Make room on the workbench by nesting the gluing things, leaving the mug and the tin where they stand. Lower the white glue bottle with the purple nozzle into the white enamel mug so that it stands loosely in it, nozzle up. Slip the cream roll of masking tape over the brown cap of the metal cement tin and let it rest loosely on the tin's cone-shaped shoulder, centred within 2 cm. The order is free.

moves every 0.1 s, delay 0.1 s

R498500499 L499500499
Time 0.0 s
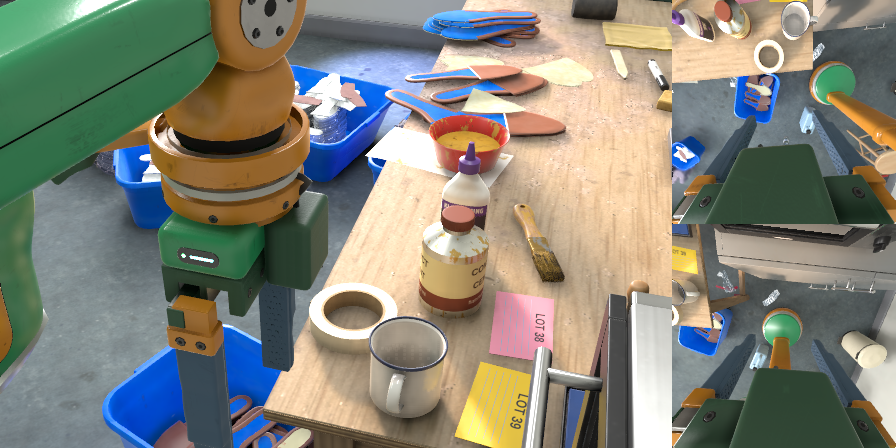C533 R492587333500600500472500404080e457535296 L481584450500600499472499404080e481534400

R498502499 L498502499
R498508499e501509501 L498508499e500509501
R499516499e501518502 L499516499e500517501
R499523499e501523501 L499523499e501523501
R499527500e501523499 L499525500e502523500
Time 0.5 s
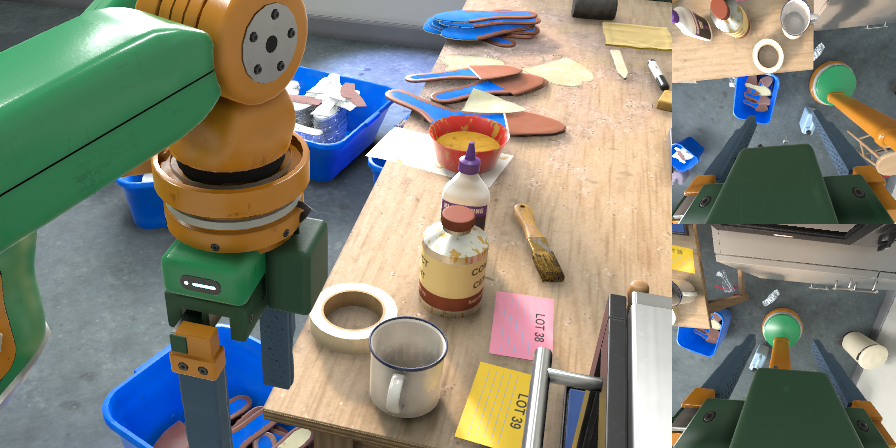C533 R492593333500600500472500404080e457541296 L481591450500600499472499404080e481540400

R498524500e501522500 L498523500e501522500
R498522499e500522500 L498522499e501522500
R498521499e500522501 L498521499e501522500
R498521499e501522501 L499520499e501522500
R499520499e501521501 L499520499e500521501
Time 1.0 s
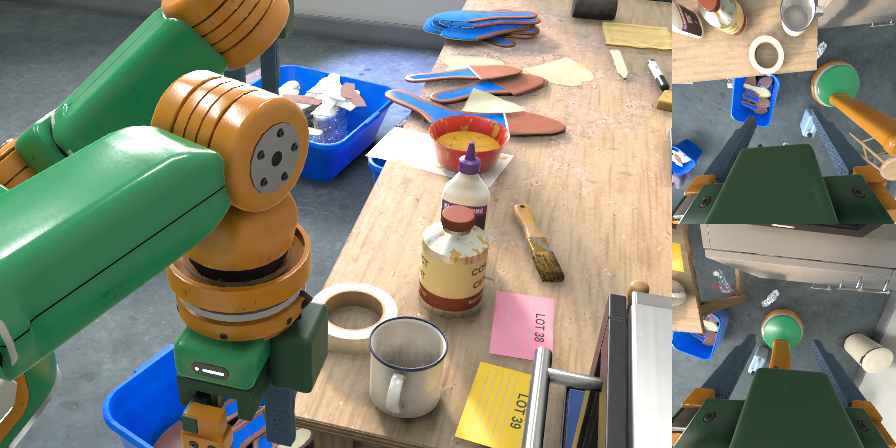C533 R492605333500600500472500404080e457552296 L481603450500600499472499404080e481552400

R499519499e500521501 L499519499e500521501
R499516499e499520503 L498515499e499520501
R498509500e499515503 L498509499e498514501
R498503500
hold
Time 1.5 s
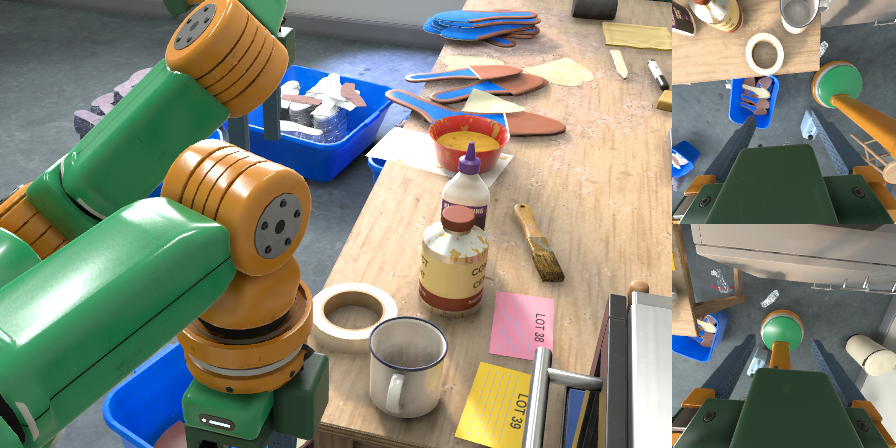C533 R492611333500600500472500404080e457560296 L481609450500600499472499404080e481559400

hold
hold
L500502499500500499496
L504510498499499496500
L509519496499498493493
L515531494498497489500
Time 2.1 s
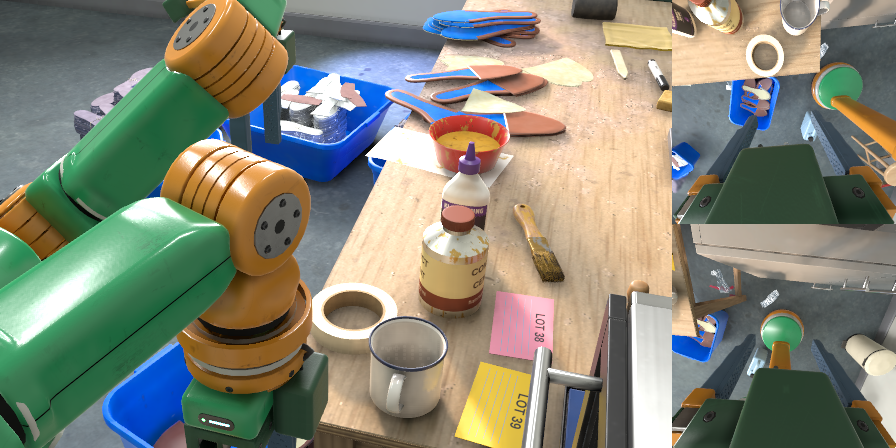C533 R492612333500600500472500404080e457560296 L483612449504600498473499404069e482560400

L520541492497496486492
L523545492497495484500
L524546492497495482492
L523546491497495482500
L523546491497495483493
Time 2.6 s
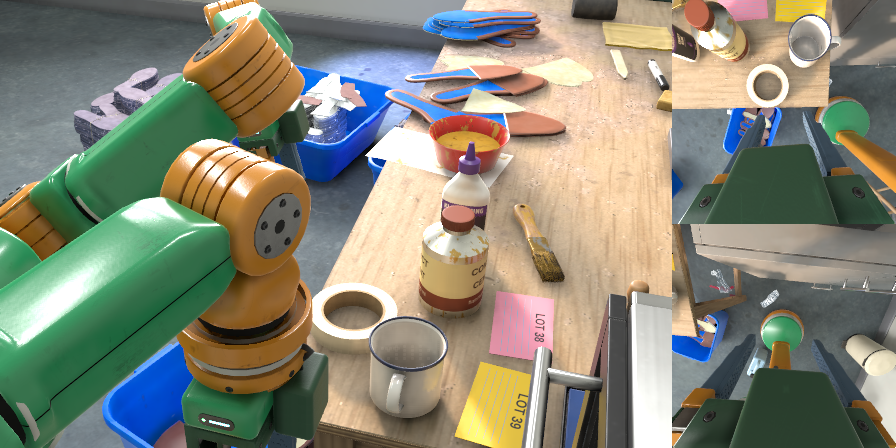C533 R492612333500600500472500404080e457560296 L494634446531595495481501402053e485564401

L523544492497495483500
L521541493497496484496
L516533494498496487500
L511523495499497491500
L505511497500499495500
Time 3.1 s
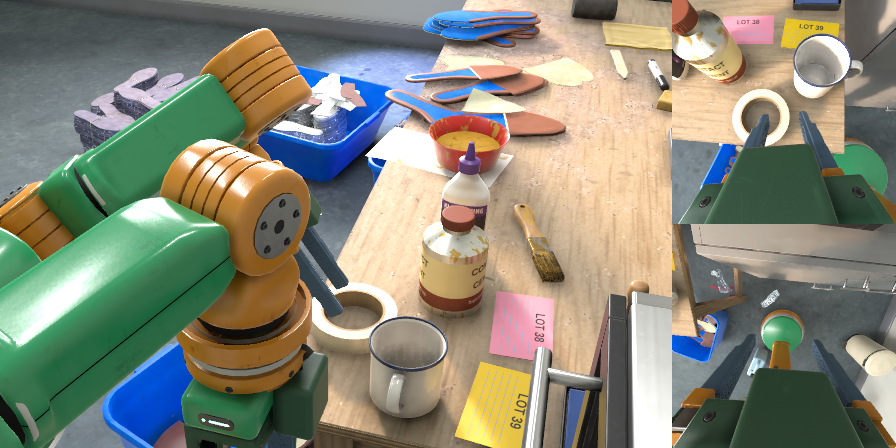C533 R492612333500600500472500404080e457560296 L505656443555583494490500401042e485571412

L501502499500500498500
L500499499
hold
hold
L500506500
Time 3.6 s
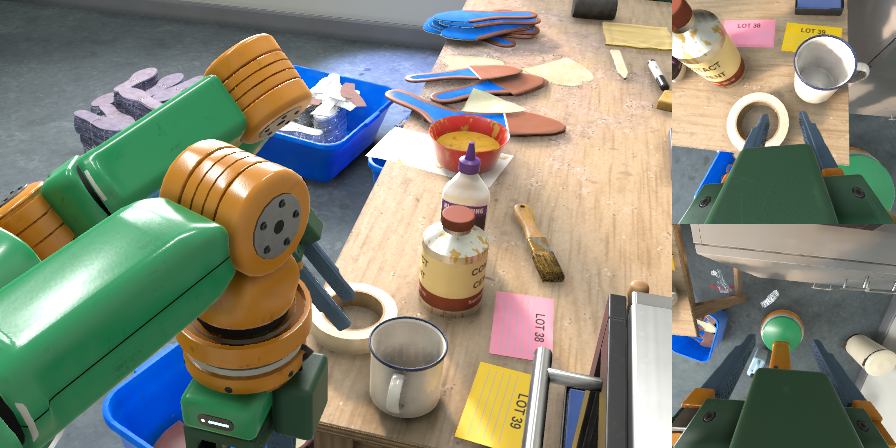C533 R492612333500600500472500404080e457560296 L506657442557582495490500400042e485572412

L501512500500500500497
L502518500
L503520500500500500497
L502517500
L501512500
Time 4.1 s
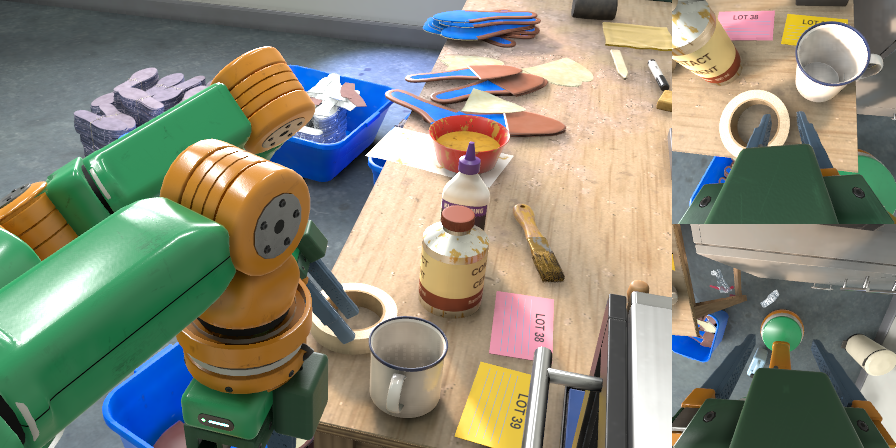C533 R492612333500600500472500404080e457560296 L508665443557582494490500401036e486577416

L500506499
L499503499
hold
hold
L499499499500500500464
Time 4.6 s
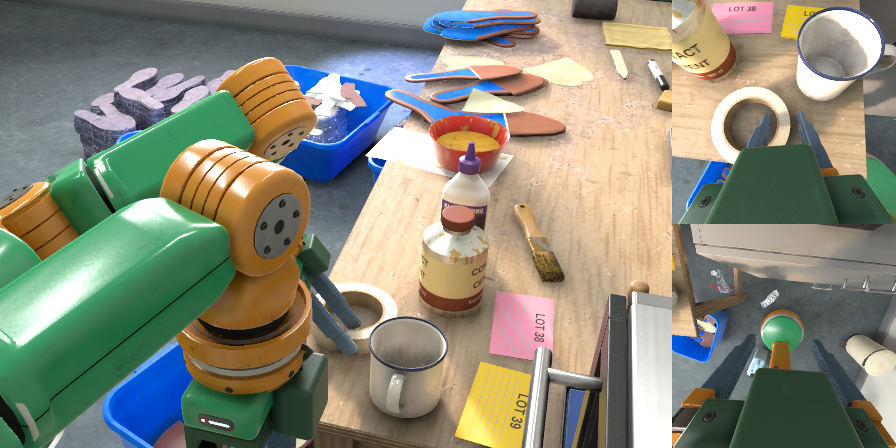C533 R492612333500600500472500404080e457560296 L508668443557582494490500401036e486579417

hold
hold
hold
L499498500
L499490500
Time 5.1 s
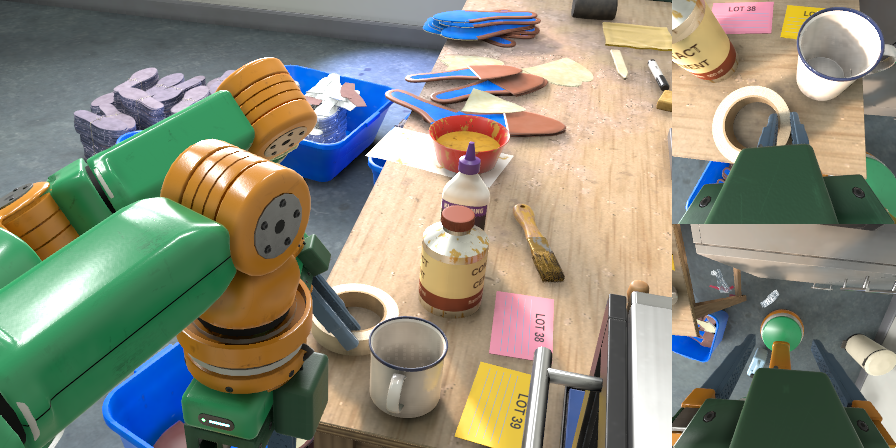C533 R492612333500600500472500404080e457560296 L508668443557582494490500400016e486579417

L499479500
L499466499500499500500
L499456499500498500500
L499450499500498499500
L501449500500498499500
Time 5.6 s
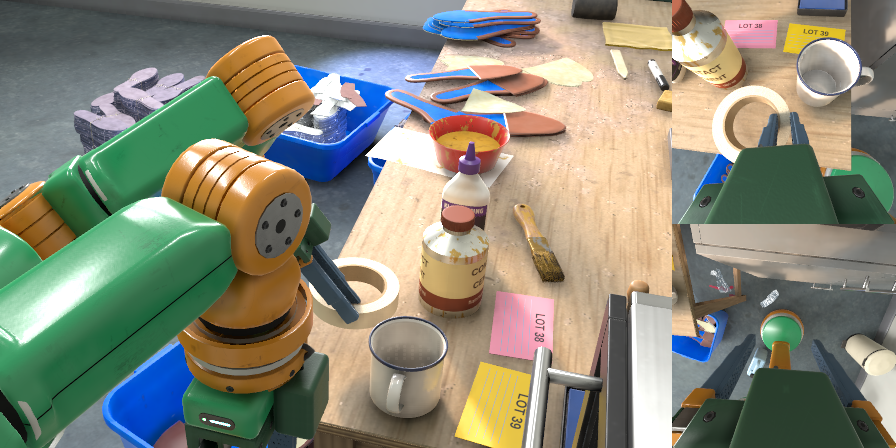C533 R492612333500600499472499404080e457560296 L508652443556583496492500400016e484567408

L507450503500497499500
L516453507500495499500
L528463511500493499500
R499500499 L539473515500491499500
L545484518500490498500
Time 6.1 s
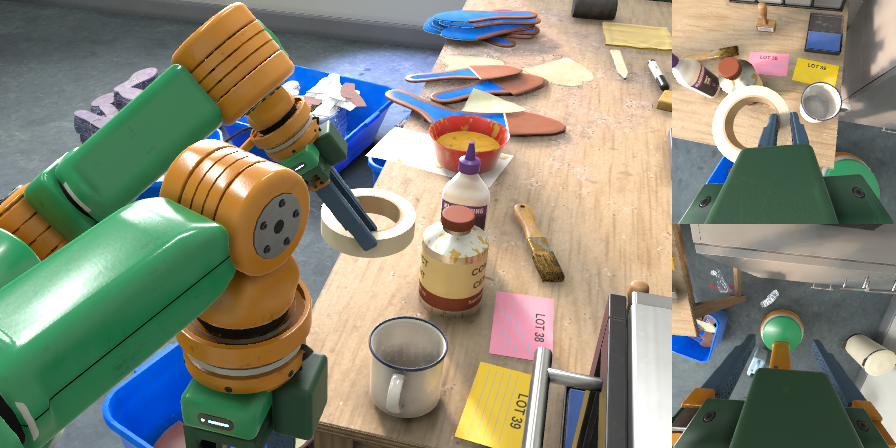C533 R492612333500600499472500404080e457560296 L517630446556583500500499400016e483562399

L548492518501489497500
L546498518501488497500
L543502516501488498500
L534504513501490498500
L524504509501493498500
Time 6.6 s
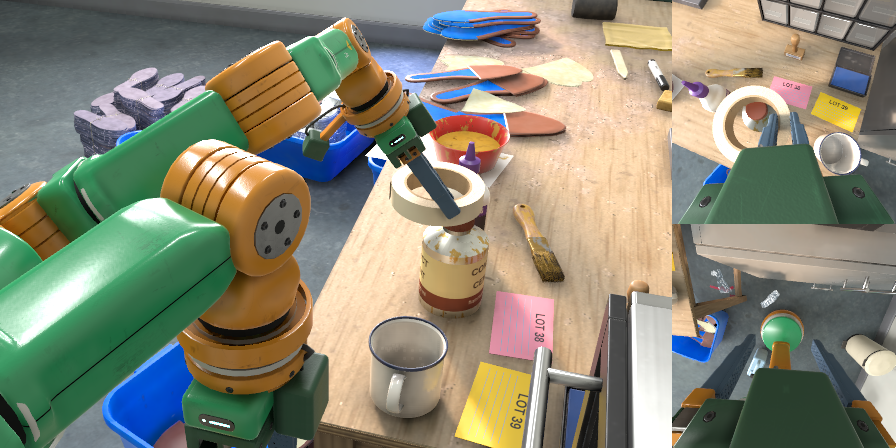C533 R492612333500600500472500404080e457560296 L540629456555583510520499402016e489572402

L512501504
L503500501
L499499499
hold
hold
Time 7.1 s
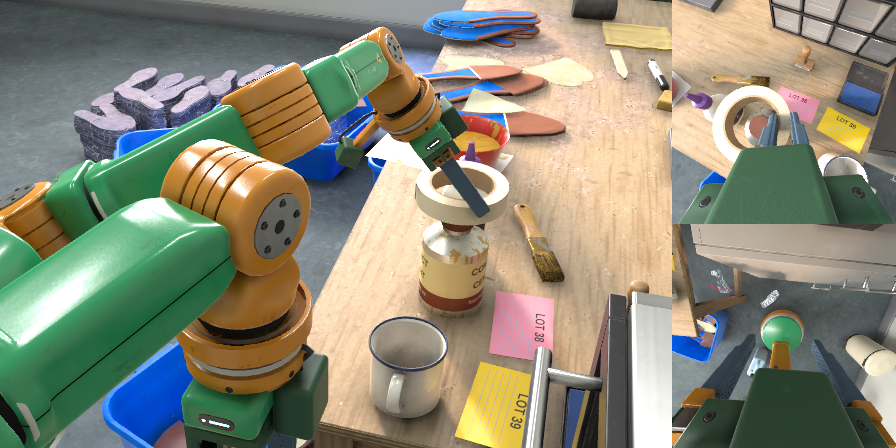C533 R492612333500600500472500404080e457560296 L545630458556582513524499403016e489574403

hold
hold
L497499499
hold
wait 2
L499505498
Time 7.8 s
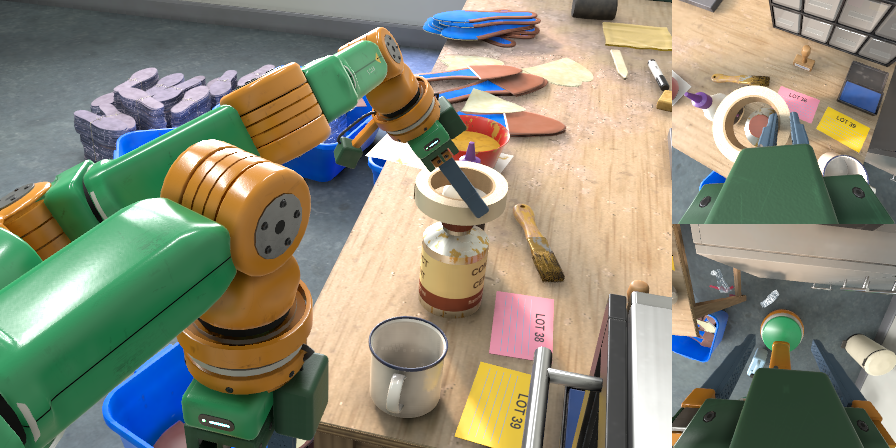C533 R492612333500600500472500404080e457560296 L544630457556582513524499403016e489574403

L498512497
L498516497
L498518499
L498518499
L498516499
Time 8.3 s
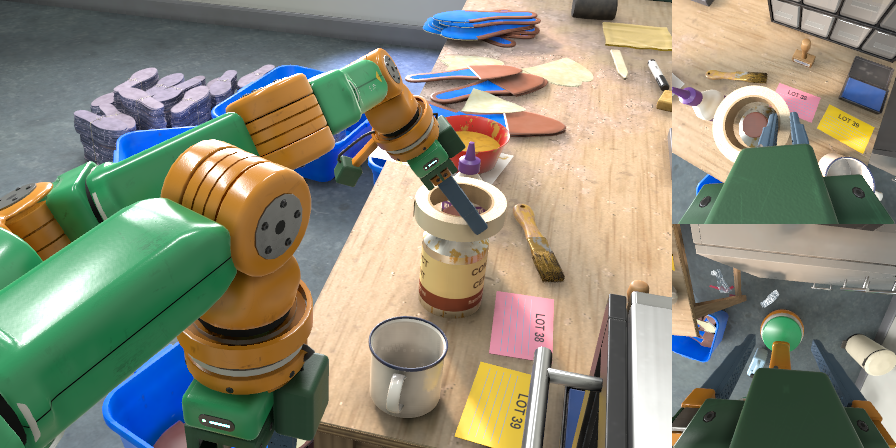C533 R492612333500600500472500404080e457560296 L544637457556582513524499403016e491577403

L498513499
L498510499
L498505499
hold
hold
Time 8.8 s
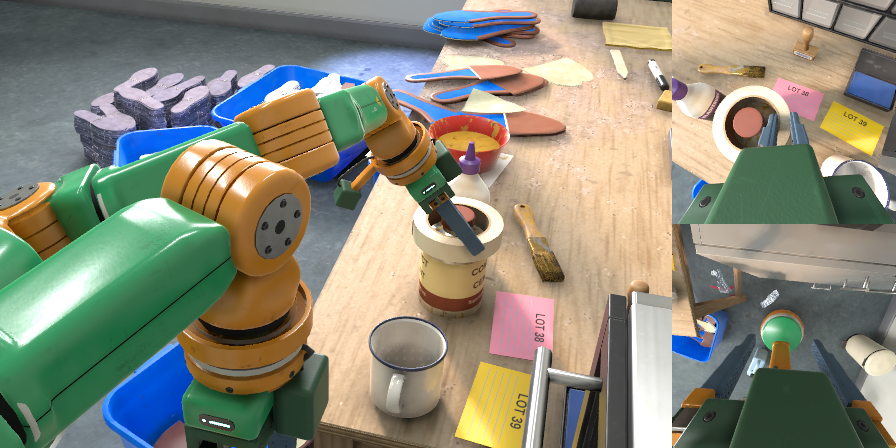C533 R492612333500600500472500404080e457560296 L544643457556582513524499403016e491579404

L499499499
hold
L499499499500500500510
L498499499500500500508
hold
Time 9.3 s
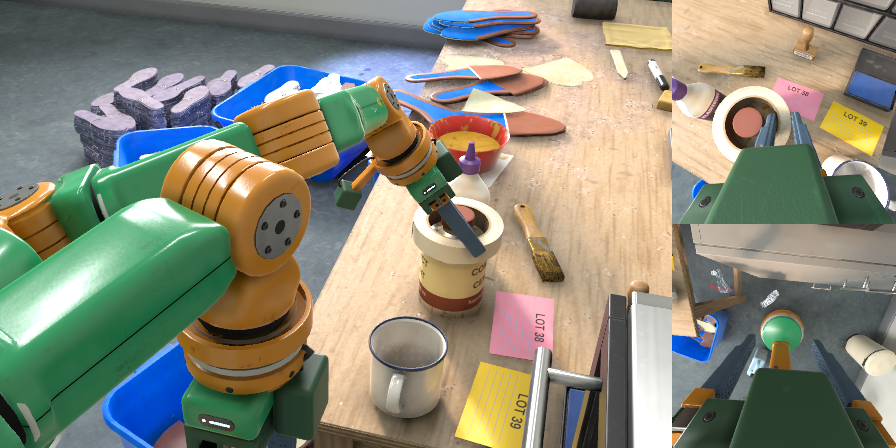C533 R492612333500600500472500404080e457560296 L544643457556582513524499403026e491579404

hold
L499498499
L496490499
L493480501501499499506
L492475511502496496500
L493477523504493492508
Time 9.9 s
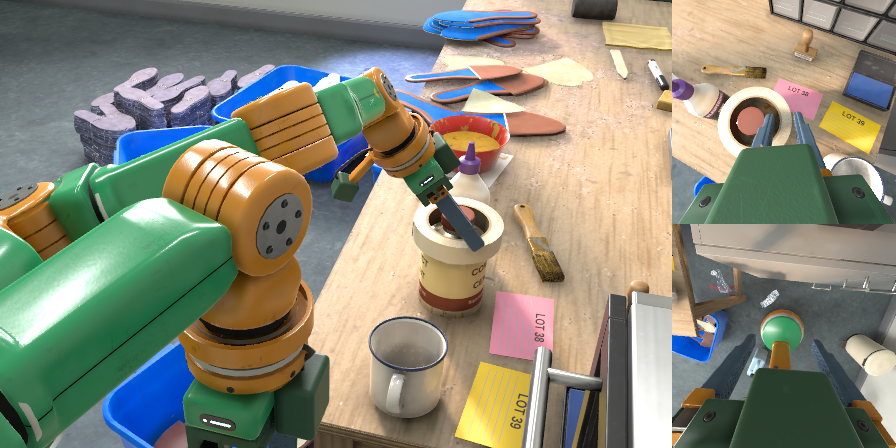C533 R492612333500600499472499404080e457560296 L543638457556581515525500403030e490575403

L495484534505490489500
L498489539506489487507
L499492541506488486500
L498493540506488486507
L498493539506488487500
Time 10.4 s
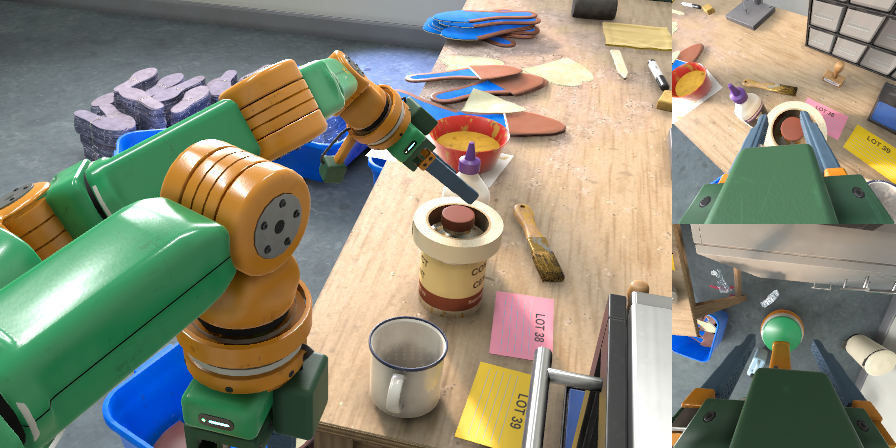C533 R492612333500600500472500404080e457560296 L541631474566568531540501409045e488575408

L498493537506489488504
L498494530506491490500
L498496521504493492500
L498497510
L498498503
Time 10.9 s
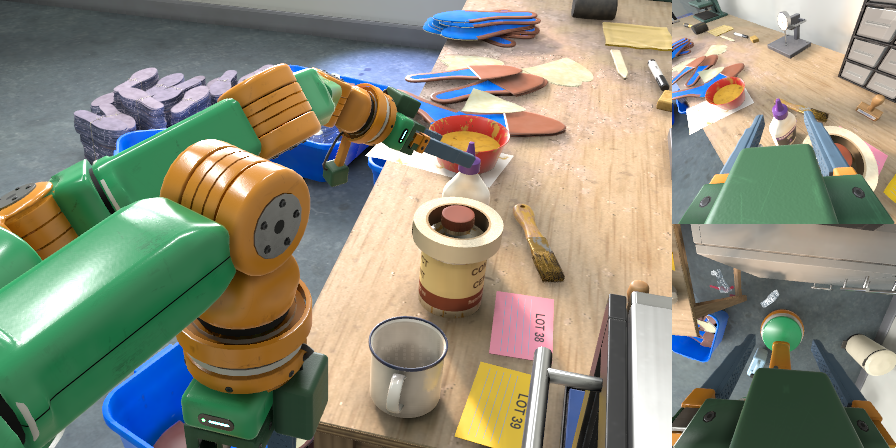C533 R492612333500600500472500404080e457560296 L541629492571551548556500417056e487580416

hold
hold
L504506503501500499500
L510512507501500499497
L514517509
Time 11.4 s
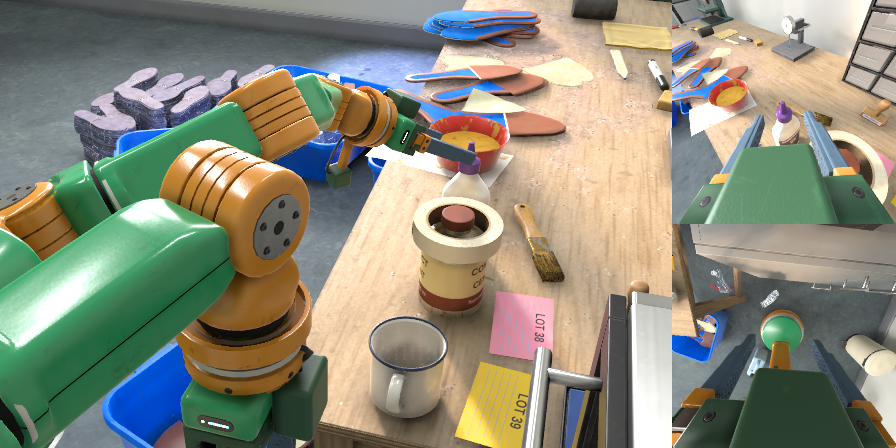C533 R492612333500600500472500404080e457560296 L543631494571550549557500418053e487583418

L514518509500500500497
L512516508
L508512506
L504506503
L501502501
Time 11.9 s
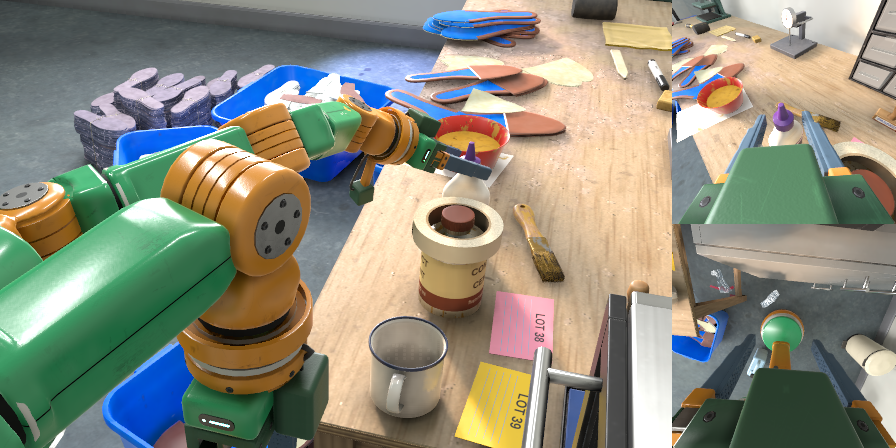C533 R492612333500600500472500404080e457560296 L549639498571550549557500418050e484593425

hold
L498499498
hold
L498499498501500500460
L498499498501500500460
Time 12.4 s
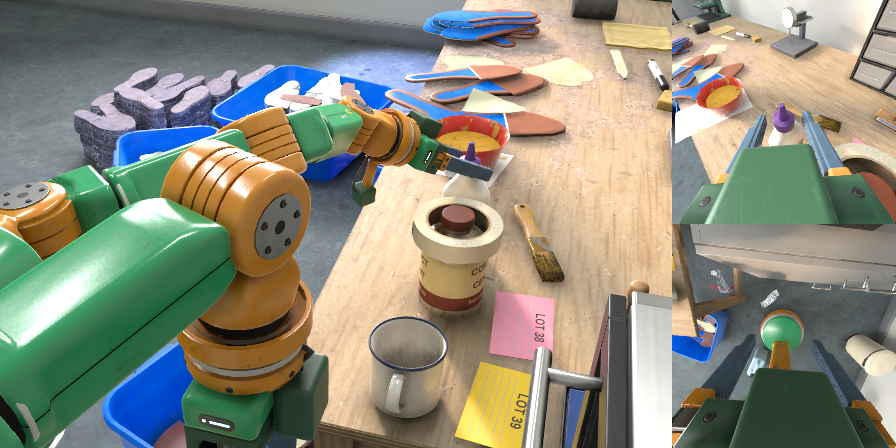C533 R492612333500600500472500404080e457560296 L549639499571550549557501418047e484594425

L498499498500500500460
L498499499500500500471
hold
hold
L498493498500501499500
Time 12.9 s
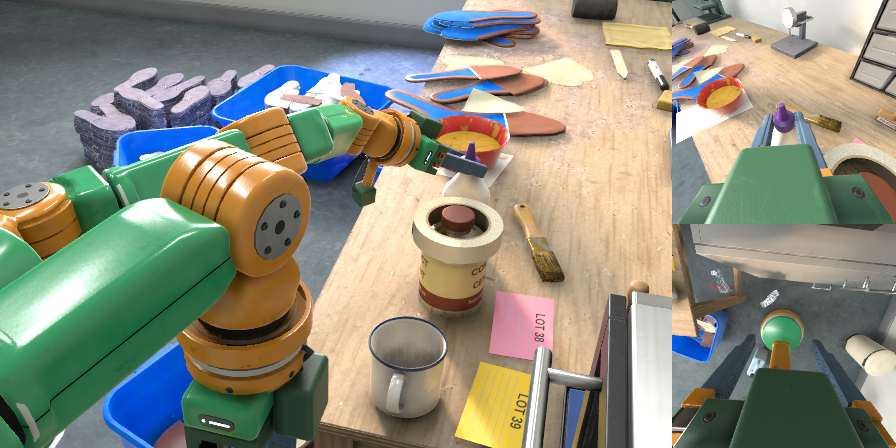C533 R492612333500600500472500404080e457560296 L549639499571550549557501418029e484594425

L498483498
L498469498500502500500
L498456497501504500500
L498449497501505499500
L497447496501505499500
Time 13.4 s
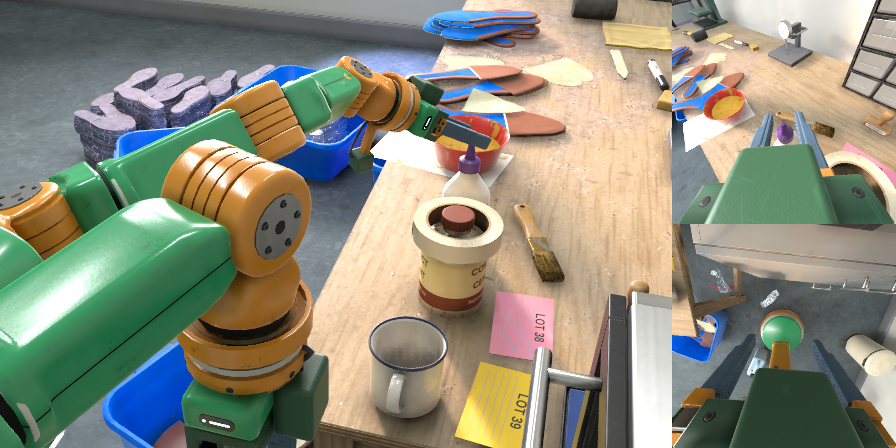C533 R492612333500600500472500404080e457560296 L549622498574550545552500415030e482584425

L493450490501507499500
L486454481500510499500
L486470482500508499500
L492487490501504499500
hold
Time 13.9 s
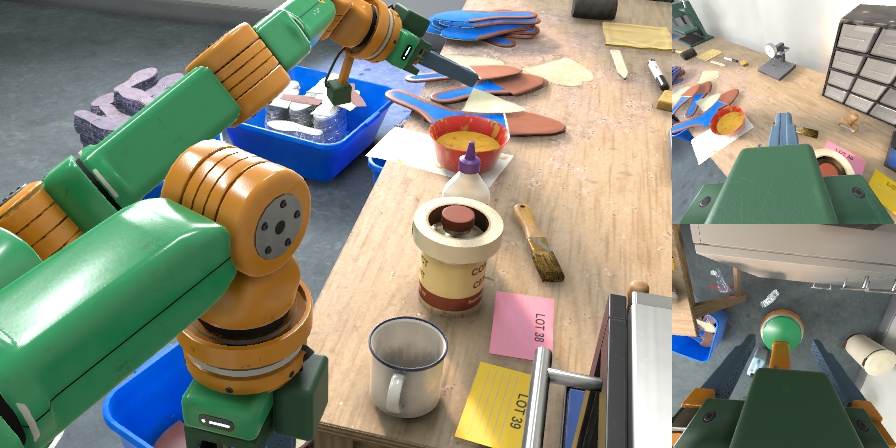C533 R492612333500600500472500404080e457560296 L544603491579550536541500409000e480572422

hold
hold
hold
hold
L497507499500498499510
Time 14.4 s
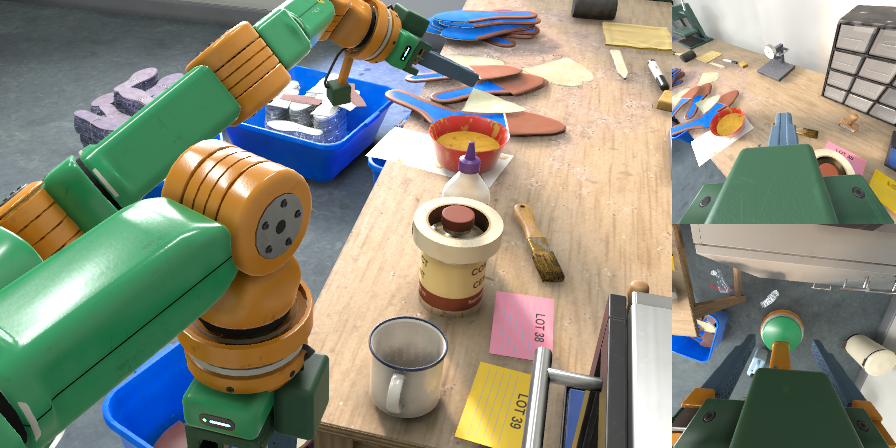C533 R492612333500600500472500404080e457560296 L545604492579550536541501409000e480572422

L497517500501497498529
L496528501501495497500
L495535502501493497520
L493539502501492497500
L493537501501492498509
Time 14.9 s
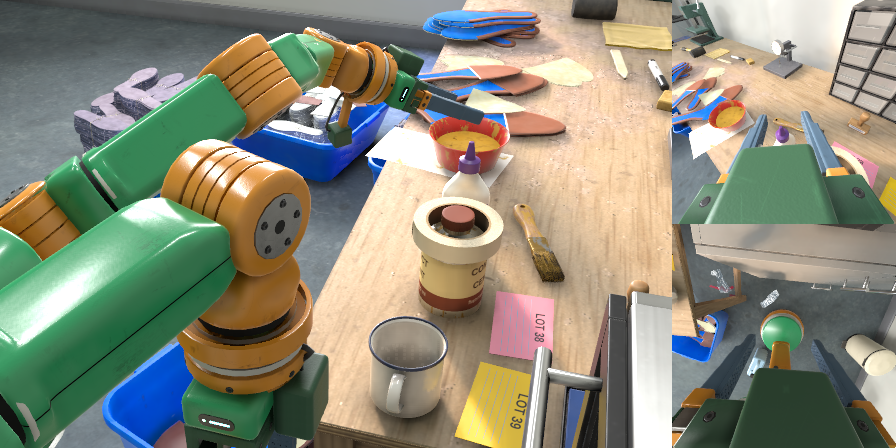C533 R492612333500600499472500404080e457560296 L543619493578544545550500414047e483576419

L493530501501494499500
L495521500501496499500
L496511499
L498503499500499500500
L498500499
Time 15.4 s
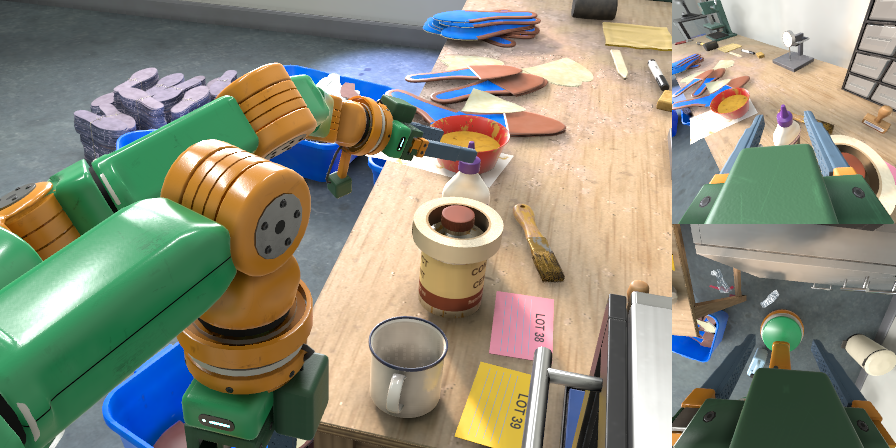C533 R492612333500600500472500404080e457560296 L542629494575542551556500417056e486580418

hold
L500500499
L504505502
L509511506499501500497
L513516509
